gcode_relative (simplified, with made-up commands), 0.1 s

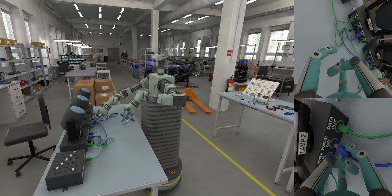R 666 33 895, 65 -10 -75, -74 12 -66, 26, tips 0 29 102, 16 5 152, -17 5 152. L 473 383 1019, 65 0 -76, 76 0 65, 36, tips 0 -28 102, 22 -12 147, -21 -13 147. Base. Camera 584 1410 1505, -27 -92 -29, -96 28 1

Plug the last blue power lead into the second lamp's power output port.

T1 G91 G1 X2.1 Y0.1 Z-0.2 A0.0 B0.0 C0.0 S11.2
T2 G91 G1 X0.0 Y0.0 Z0.0 A0.0 B0.0 C0.0 S35.9
